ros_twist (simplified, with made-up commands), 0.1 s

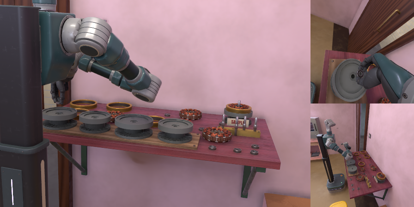R 340 128 121, 0 0 -100, 53 85 0, 23, tips 15 26 125, 24 63 126, 6 64 126, -10 42 56, -22 42 51. Base. Camera -939 -638 478, 94 24 -24, 26 -96 4

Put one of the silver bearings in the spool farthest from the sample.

twist: {linear: {x: -0.006, y: 0.002, z: -0.101}, angular: {x: 0.00, y: 0.00, z: 0.00}}
gripper: {position: 0.008}
thumb: {thumb_x: 0.000, thumb_y: 0.000, thumb_z: 0.000}
index: {index_x: 0.000, index_y: 0.000, index_z: 0.000}
middle: {middle_x: 0.001, middle_y: -0.011, middle_z: -0.005}
ring: {ring_x: 0.000, ring_y: 0.000, ring_z: 0.000}
little: {little_x: 0.000, little_y: 0.000, little_z: 0.000}
cmd_vel: {linear: {x: 0.000, y: 0.000}, angular: {z: 0.00}}
